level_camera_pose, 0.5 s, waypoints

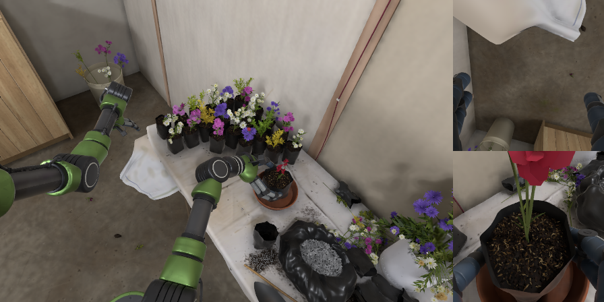R 195 762 462, 86 50 -13, -15 0 -99, 76, tips 0 -47 145, 12 45 146, -12 47 146. L -395 915 757, 2 98 19, -74 14 -65, 126, tips 0 75 145, 12 -74 147, -12 -74 147. Camera 1546, 4 79 61, 100 -5 0
R549691365586550487485500401076t500500500i500500500m500500500 L401729439502598519426514435126t500500500i500500500m500500500

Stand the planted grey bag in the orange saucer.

R549691365586550487485500401102t500487500i500514500m500514500
